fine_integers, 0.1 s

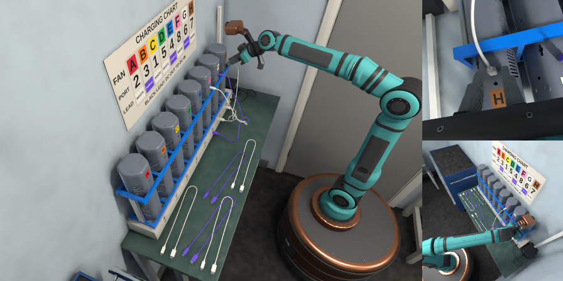R 801 -91 1107, 77 11 -63, -15 99 0, 26. Camera 308 947 1833, 33 -57 -75, -87 -50 0
80069,-9114,110732,-1666,22475,791,2573

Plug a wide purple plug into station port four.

78647,-9259,111876,-1667,22476,789,2573
